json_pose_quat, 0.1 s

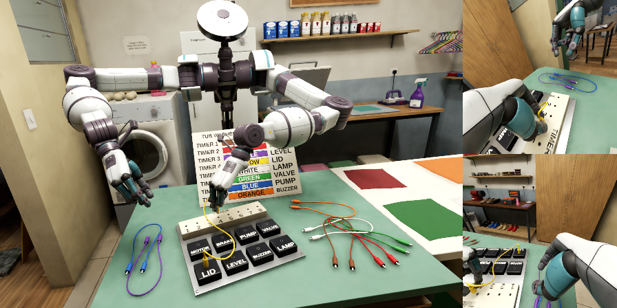R 758 -327 169, 0 50 -87, 100 0 -1, 14, tips 22 34 153, 23 82 155, 9 54 92. L 712 -118 87, -11 -21 -97, -86 51 -1, 0, tips 24 -44 153, 26 -71 155, 9 -56 79. Base. Camera 1442 -127 536, -93 8 -35, 11 99 -7
{"right": {"position": [0.758, -0.327, 0.169], "rotation": [0.185, -0.685, -0.681, -0.181], "gripper": 0.014, "thumb": [0.022, 0.034, 0.153], "index": [0.023, 0.082, 0.155], "middle": [0.009, 0.054, 0.092]}, "left": {"position": [0.712, -0.118, 0.087], "rotation": [0.100, 0.492, -0.863, 0.064], "gripper": 0.000, "thumb": [0.024, -0.044, 0.153], "index": [0.026, -0.071, 0.155], "middle": [0.009, -0.056, 0.079]}, "base": [0.000, 0.000, 0.000]}

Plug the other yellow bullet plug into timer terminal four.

{"right": {"thumb": [0.021, 0.033, 0.154], "middle": [0.009, 0.055, 0.092]}, "left": {"position": [0.713, -0.118, 0.084], "rotation": [0.091, 0.491, -0.864, 0.065], "thumb": [0.028, -0.065, 0.146], "index": [0.028, -0.050, 0.146], "middle": [0.009, -0.056, 0.078]}}
